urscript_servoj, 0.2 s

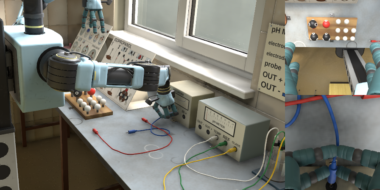R joints 82 9 -100 58 -99 69 143, 599 -44 18, 19 0 -98, 0 100 0, 0, tips 19 1 107, 19 12 105, -19 11 109, -19 -11 109. L joints 143 59 -106 105 -56 111 -41, 381 266 377, 0 0 -100, 0 -100 0, 112, tips 19 66 131, 19 -66 131, -19 -66 131, -19 66 131. Torso joints 631. Base. Camera -249 -1173 663, 50 79 -36, 85 -52 5
servoj([1.4371, 0.1562, -1.7492, 1.0095, -1.7345, 1.2121, 2.4877]) # right
rq_move(255) # right
set_thumb([0.019, 0.001, 0.107]) # right
set_index([0.019, 0.012, 0.105]) # right
set_middle([-0.019, 0.011, 0.109]) # right
set_ring([-0.019, -0.011, 0.109]) # right
servoj([2.4894, 1.0338, -1.8575, 1.8380, -0.9817, 1.9378, -0.7233]) # left
rq_move(0) # left
set_thumb([0.019, 0.066, 0.131]) # left
set_index([0.019, -0.066, 0.131]) # left
set_middle([-0.019, -0.066, 0.131]) # left
set_ring([-0.019, 0.066, 0.131]) # left
set_torso([0.631])
set_base([0.000, 0.000, 0.0000])

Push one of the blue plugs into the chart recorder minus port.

servoj([1.4338, 0.1389, -1.7447, 0.9688, -1.7294, 1.2099, 2.4626]) # right
set_thumb([0.019, 0.012, 0.095]) # right
set_index([0.019, -0.005, 0.091]) # right
set_middle([-0.019, -0.012, 0.085]) # right
set_ring([-0.019, 0.012, 0.086]) # right
